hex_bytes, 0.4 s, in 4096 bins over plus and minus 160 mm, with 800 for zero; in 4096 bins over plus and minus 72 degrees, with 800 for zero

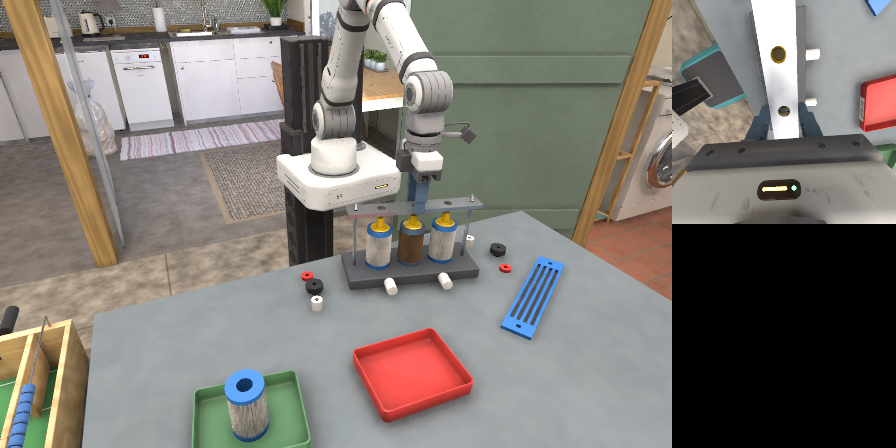R 165 408 775, 0 100 0, 16 0 -99, 40. Camera 583, 0 51 86, 100 0 0

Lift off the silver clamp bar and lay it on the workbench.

7FD82D617800800800FFF
